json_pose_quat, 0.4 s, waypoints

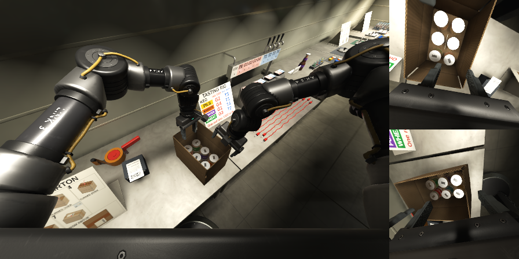R 460 -131 276, 18 16 -97, -71 -66 -24, 110. L 535 29 268, -12 -2 -99, -70 71 7, 60. Base. Head 0 50. Camera 128 2 785, 64 0 -77, 0 -100 0
{"right": {"position": [0.460, -0.131, 0.276], "rotation": [0.109, -0.911, 0.395, -0.050], "gripper": 0.110}, "left": {"position": [0.535, 0.029, 0.268], "rotation": [0.059, 0.383, -0.922, -0.016], "gripper": 0.060}, "base": [0.000, 0.000, 0.000], "head": [0.001, 0.873]}

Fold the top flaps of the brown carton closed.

{"right": {"position": [0.458, -0.122, 0.270], "rotation": [0.113, -0.909, 0.398, -0.049]}, "left": {"position": [0.581, 0.064, 0.266], "rotation": [0.061, 0.697, -0.714, -0.013]}, "head": [-0.001, 0.873]}
